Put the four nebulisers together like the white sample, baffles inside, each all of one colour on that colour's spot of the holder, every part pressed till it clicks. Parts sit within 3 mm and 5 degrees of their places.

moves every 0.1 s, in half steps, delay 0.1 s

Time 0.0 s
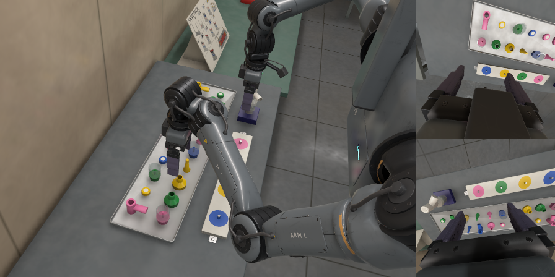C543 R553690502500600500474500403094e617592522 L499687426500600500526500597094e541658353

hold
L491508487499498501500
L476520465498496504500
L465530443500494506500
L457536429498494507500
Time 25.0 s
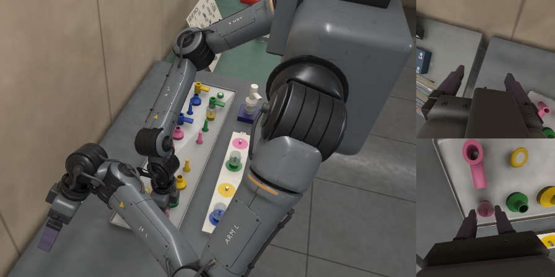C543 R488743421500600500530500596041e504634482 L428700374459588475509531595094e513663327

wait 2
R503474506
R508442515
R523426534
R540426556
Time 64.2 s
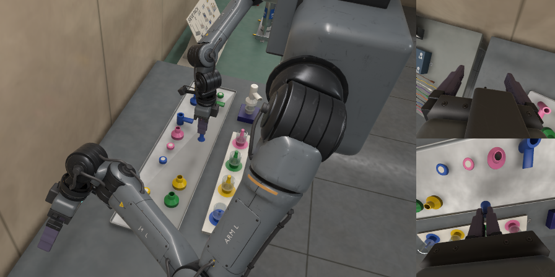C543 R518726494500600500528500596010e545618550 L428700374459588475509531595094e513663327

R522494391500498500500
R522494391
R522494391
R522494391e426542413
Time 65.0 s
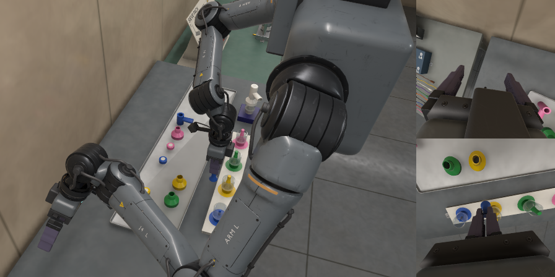C543 R528723442499600500526500596010e511631510 L428700374459588475509531595094e513663327

R518496407e446488379
R516500426e468492405
R511502452e487500441
R507504472
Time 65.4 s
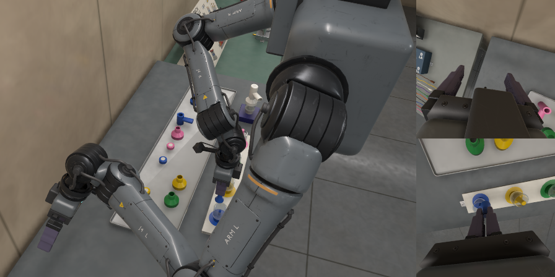C543 R532723427499600500526500596010e503630489 L428700374459588475509531595094e513662327

R505504487499498499500
R502502496
R499500501500500500500
hold
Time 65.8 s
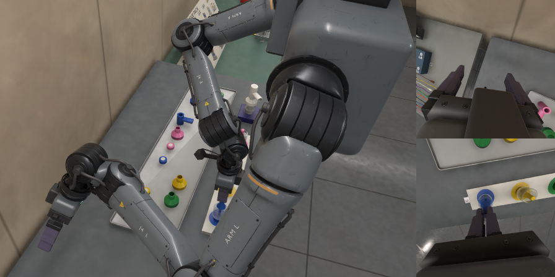C543 R532723424500600500526500597010e503631488 L428700374459588475509531595094e513662327

hold
R500514500
R500526500
R500528500
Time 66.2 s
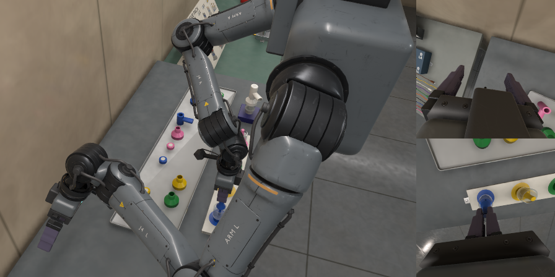C543 R532726424500600500526500597010e504632488 L428700374459588475509531595094e513662327

R500522500
R500518500
R500518500
R500518500
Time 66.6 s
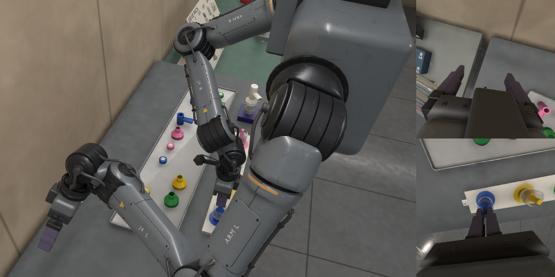C543 R532730424500600500526500597010e505634488 L428700374459588475509531595094e513662327

R500518500
R500516500
R500514500
R500512500
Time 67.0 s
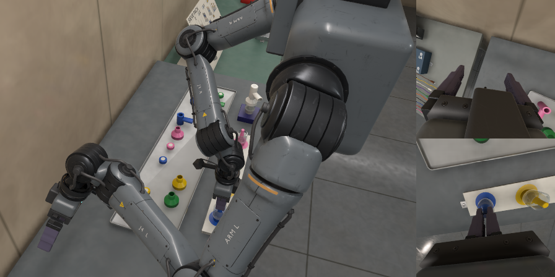C543 R532734424500600500526500597010e506636488 L428700374459588475509531595094e513662327

R500514500
hold
hold
R500506500500500500525
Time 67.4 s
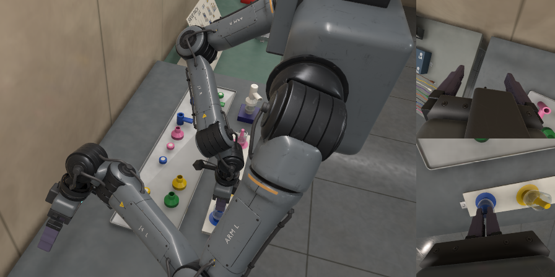C543 R532734424500600500526500597010e506636488 L428700374459588475509531595094e513662327

R500502500
hold
hold
hold
hold
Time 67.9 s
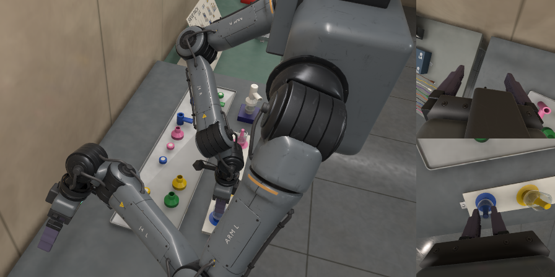C543 R532735424500600500526500597036e506636488 L428700374459588475509531595094e513663327

hold
hold
R474494510500500500510
R445490523
R419496533500502500500
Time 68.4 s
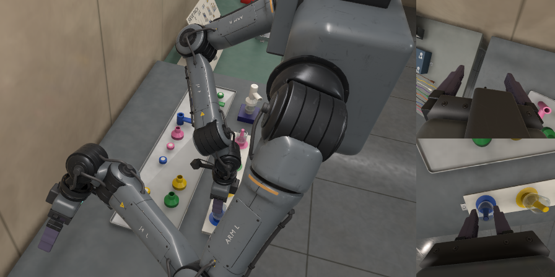C543 R526734427500600500526500597035e505633491 L428700374459588475509531595094e513662327

R405506538500504500500
R401512539500504500500e490468534
R403514539500504500500
R415514534
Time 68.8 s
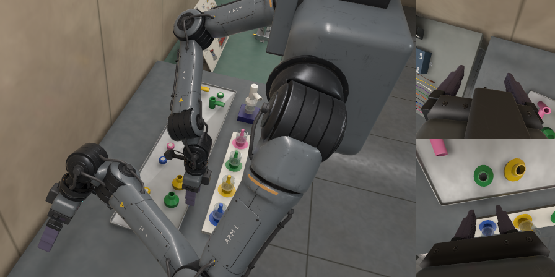C543 R505736435500600500529500596045e503627498 L428700374459588475509531595094e513663327

R434514528500502500500
R455512519
R474510510
R488506505
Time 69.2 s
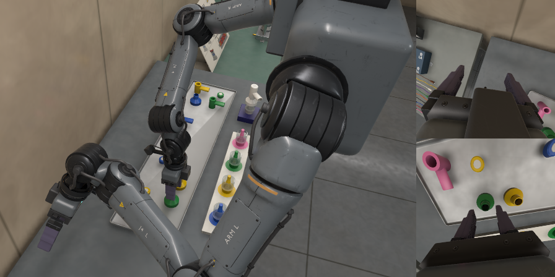C543 R494739440500600500529500596045e503626500 L428700374459588475509531595094e513663327

hold
hold
hold
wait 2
R500520500500500500460
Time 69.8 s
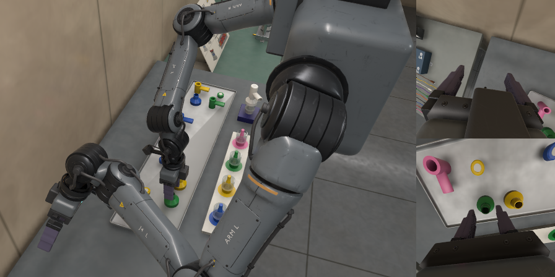C543 R494739440500600500529500596045e503626500 L428700374459588475509531595094e513663327

R500538500500500500460
R501532499500500500460
R500516500
R499506501500500500467
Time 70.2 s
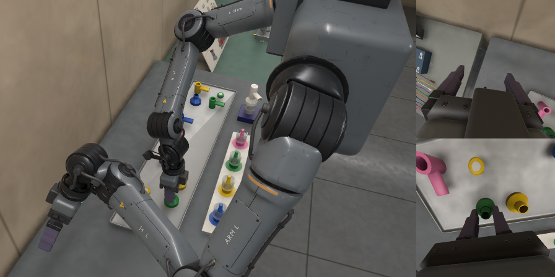C543 R494745440500600500530500596022e504629498 L428700374459588475509531595094e513663327

R500502500
hold
hold
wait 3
R510476508
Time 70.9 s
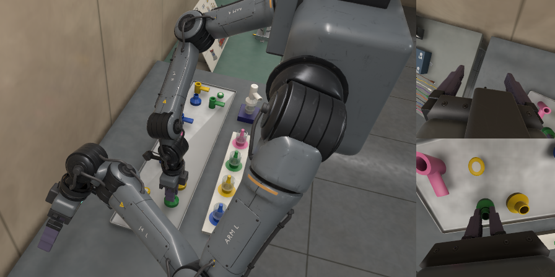C543 R494745440500600500530500596019e504630498 L428700374459588475509531595094e513663327

R520450517
R539440534e499460552
R560444548500498500500
R574454557
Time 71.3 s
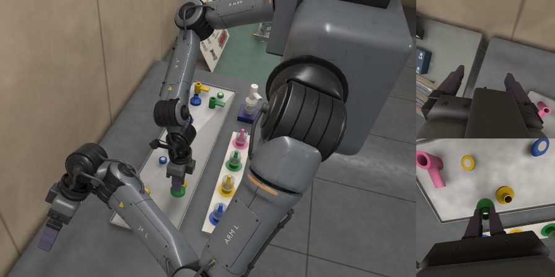C543 R504732448499600500529500596019e505622509 L428700374459588475509531595094e513663327

R579466563
R581476565501498499500
R581480565
R583482565500498500500e561500579
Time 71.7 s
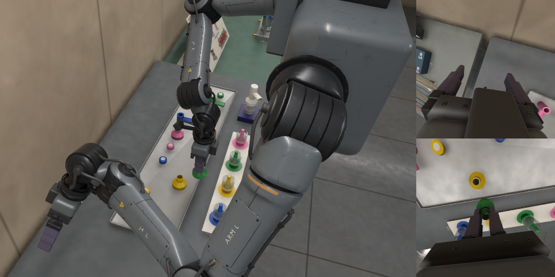C543 R522726462499600500528500596019e513619524 L428700374459588475509531595094e513663327

R583484565e586512589
R583484565e598510587
R579486563500498500500e607502581
R570488556e606496569
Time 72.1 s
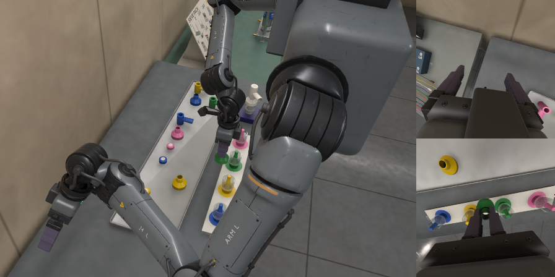C543 R538723474499600500527500596019e534620543 L428700374459588475509531595094e513663327

R557492545e598492554
R537498529e575496535
R522502518500498500500e550498519
Re524500508
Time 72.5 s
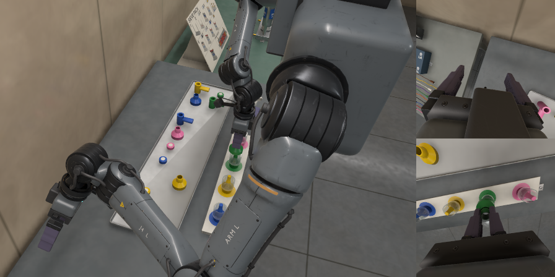C543 R547722482500600500526500597020e550619552 L428700374459588475509531595094e513663327

R503500503
hold
hold
R500514500
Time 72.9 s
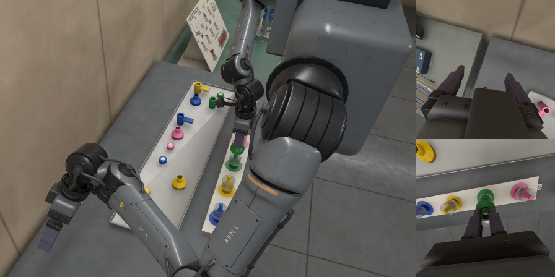C543 R548722482500600500526500597021e552619552 L428700374459588475509531595094e513663327

R497526500
R499526499
R500520500
R501518501
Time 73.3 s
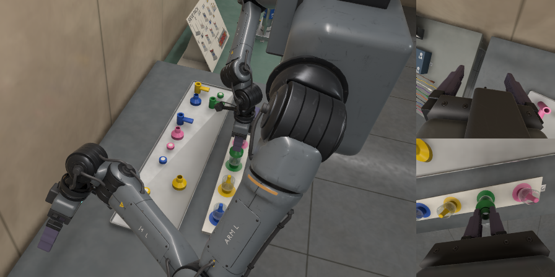C543 R548727482500600500526500597021e552621551 L428700374459588475509531595094e513663327

R500516500
R500516500
R500516500
R500514500
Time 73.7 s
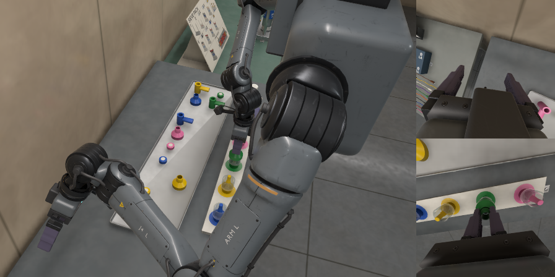C543 R548730482500600500526500597021e552622551 L428700374459588475509531595094e513663327

R500516500
hold
R500514500
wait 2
R500508500501502499525
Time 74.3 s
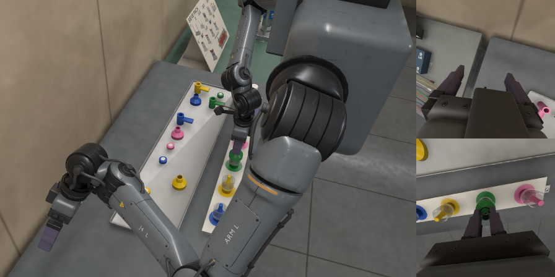C543 R548730482499600500525500597021e552623551 L428700374459588475509531595094e513663327

R500502500
R500502500500500500500
hold
hold
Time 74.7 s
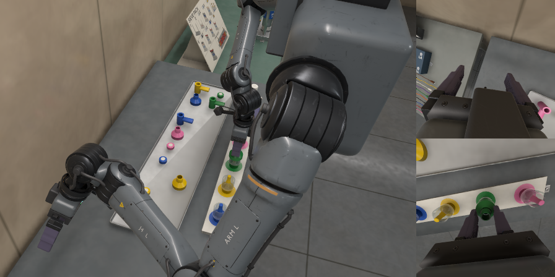C543 R548731482500600500526500597046e552623550 L428700374459588475509531595094e513663327

hold
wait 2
R494472505
R482448513
R456452532
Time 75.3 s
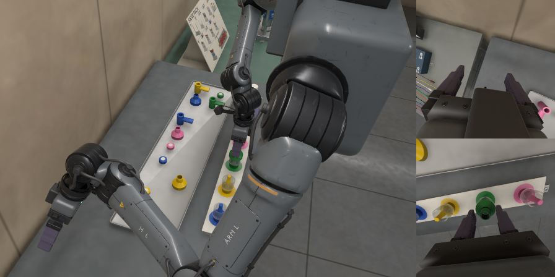C543 R547726483500600500526500597046e552620552 L428700374459588475509531595094e513663327

R433470545500502500500
R421494553
R419514557e490476504
R419526557500502500500
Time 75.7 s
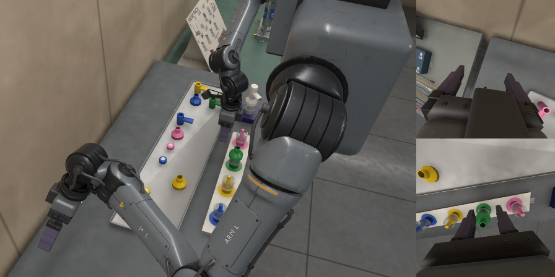C543 R530723495500600500527500596046e552612554 L428700374459588475509531595094e513663327

R418530556500502500500
R420532554500502500500
R420534554
R422536554500502500500
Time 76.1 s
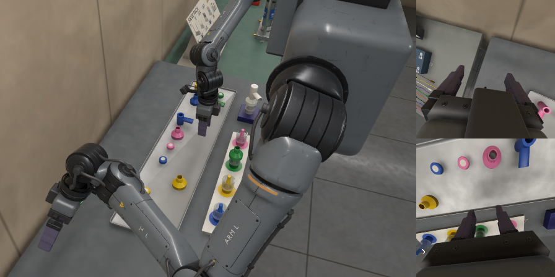C543 R514729505500600500528500596046e547613553 L428700374459588475509531595094e513663326

R424534553
R433530545e464508481
R446526536
R465520524
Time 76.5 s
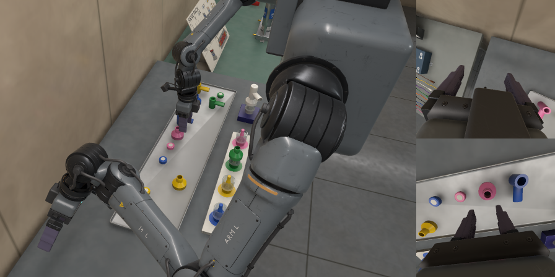C543 R499736516500600500529500596046e540615549 L428700374459588475509531595094e513663327

R481516515
hold
hold
hold
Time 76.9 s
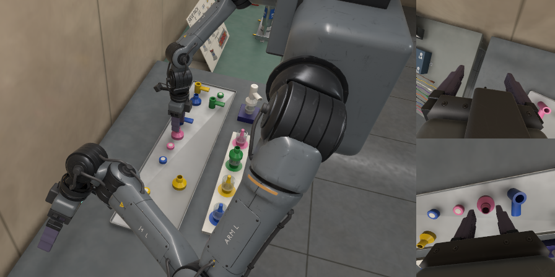C543 R495739519500600500529500596046e539616548 L428700374459588475509531595094e513663327

hold
hold
R499500501500502500500
hold
hold
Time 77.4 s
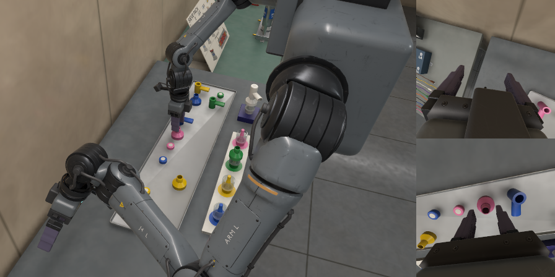C543 R495739519500600500530500595046e539616548 L428700374459588475509531595094e513663327

hold
R500520500500500500460
R500538500500500500460
R501532499500500500460
R500516500
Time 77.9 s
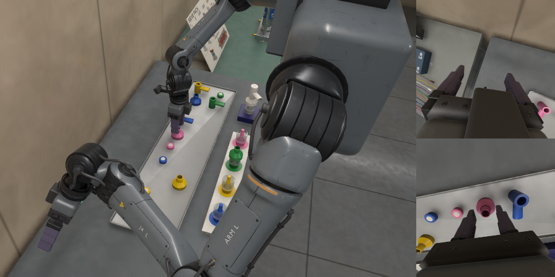C543 R495744519500600500530500595046e537619546 L428700374459588475509531595094e513663327

hold
R500502500500500500469
hold
hold
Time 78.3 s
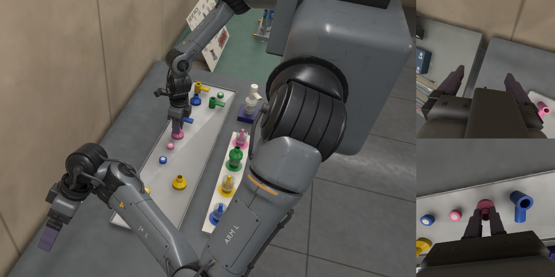C543 R495745519500600500530500595020e537620545 L428700374459588475509531595094e513663327

hold
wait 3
R510476499
R521452497
R544442498500498500500
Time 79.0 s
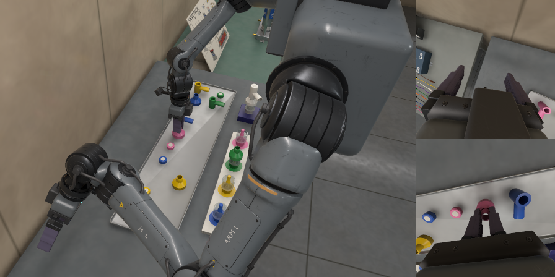C543 R498738519500600500530500595019e540617548 L428700374459588475509531595094e513663327

R567446493
R583456490
R588464487500498500500e561470528
R591472487
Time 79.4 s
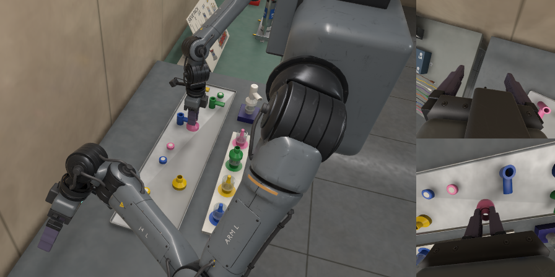C543 R516728516499600500528500596019e554609556 L428700374459588475509531595094e513663327

R593478489
R594484487499498499500
R594484487
R593484489
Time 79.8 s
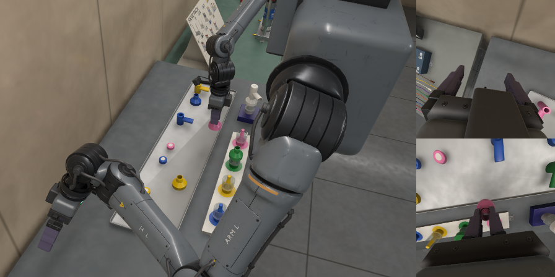C543 R534725514500600500527500596019e569606559 L428700374459588475509531595094e513663327

R591484490500498500500
R580488490
R564492490
R543498493
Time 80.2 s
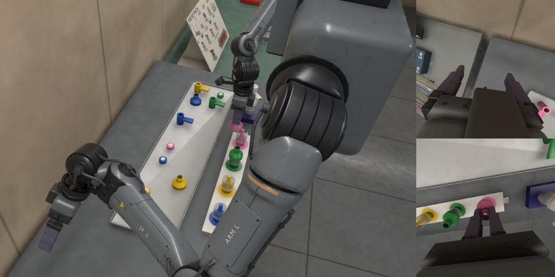C543 R552722512500600500526500596019e584602560 L428700374459588475509531595094e513663327

R527502497
hold
R503500500
hold
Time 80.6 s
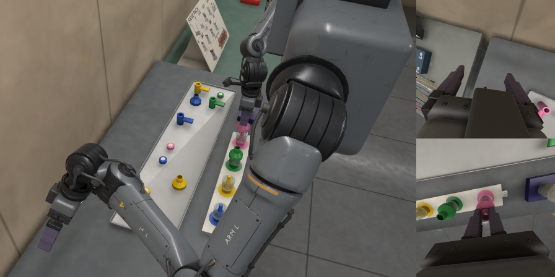C543 R555722511500600500527500596020e587601560 L428700374459588475509531595094e513663327

hold
R500512500
R500524500
R500526500
R500522500
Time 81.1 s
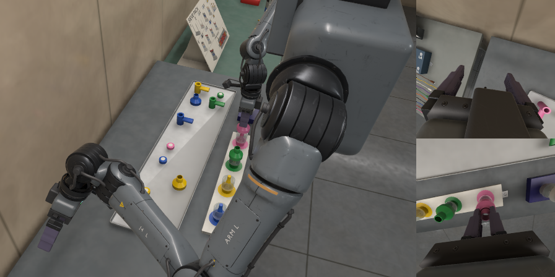C543 R555726511500600500526500596021e584603560 L428700374459588475509531595094e513663327

R500518500
R499516499
R500516500
R500516500
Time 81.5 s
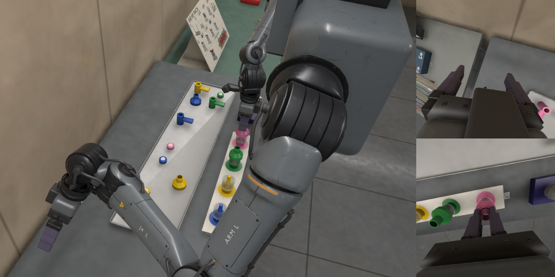C543 R555730511500600500527500596021e581606559 L428700374459588475509531595094e513663327

R500512500
R500516500
hold
hold
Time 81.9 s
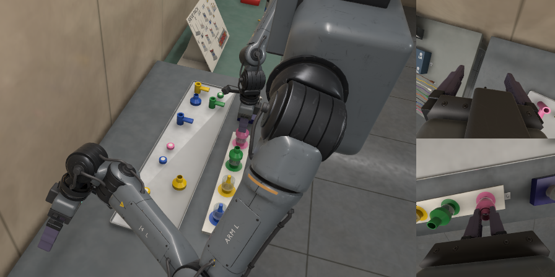C543 R555731511500600500526500596021e581606559 L428700374459588475509531595094e513663327

hold
R500508500500500500525
R500502500
hold
hold
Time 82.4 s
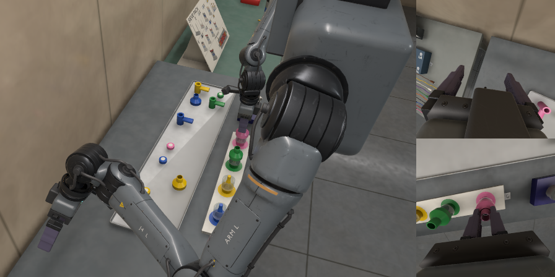C543 R555731511500600500526500596044e581606559 L428700374459588475509531595094e513663327

hold
hold
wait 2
R497470506
R491442514
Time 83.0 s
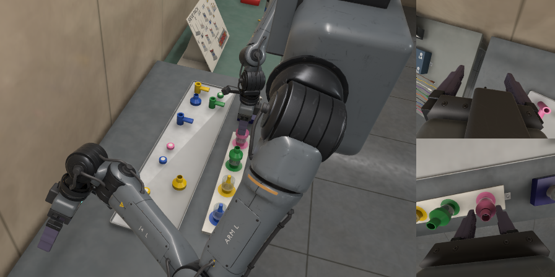C543 R555730511500600500526500596046e583604560 L428700374459588475509531595094e513663327

R476438539
R458450560
R446474574500502500500
R442502582
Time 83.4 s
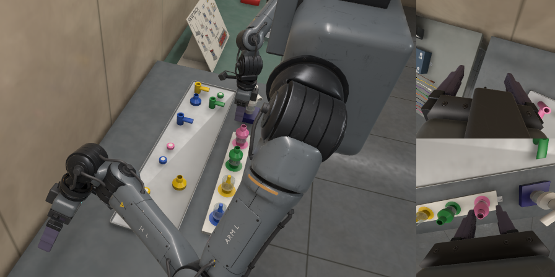C543 R548718521499600500527501596046e590598560 L428700374459588475509531595094e513663327

R439522585
R441530584
R442532582501502499500
R442534582
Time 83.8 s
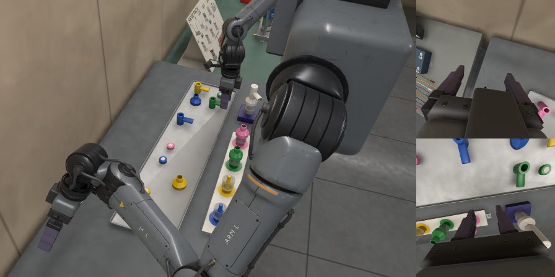C543 R534724542500600500528500596046e582600560 L428700374459588475509531595094e513663327

R440534582
R441534581501502501500
R442536582e439522493
R445536580e431524490
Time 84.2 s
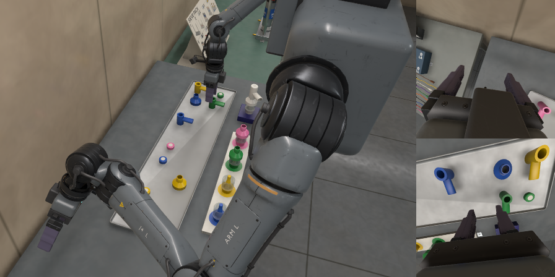C543 R521732560500600500529500596046e570605559 L428700374459588475509531595094e513663327

R450530570
R463526555500502500500
R479522536
R486514521
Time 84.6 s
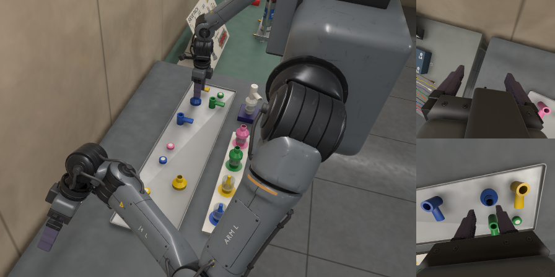C543 R513737572500600499530501595046e558611556 L428700374459588475509531595094e513663326

R492506510
hold
hold
hold
R500522500500500500460
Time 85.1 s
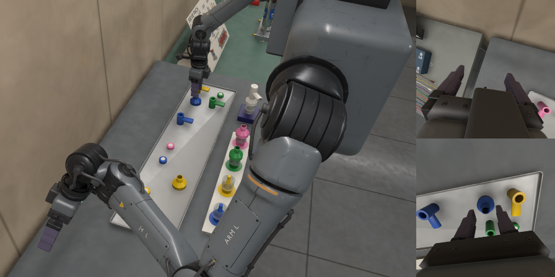C543 R512738574500600500530500595046e557612556 L428700374459588475509531595094e513663327

R500538500500500500460
R501532499500500500460
R500516500
R500506503501500501465
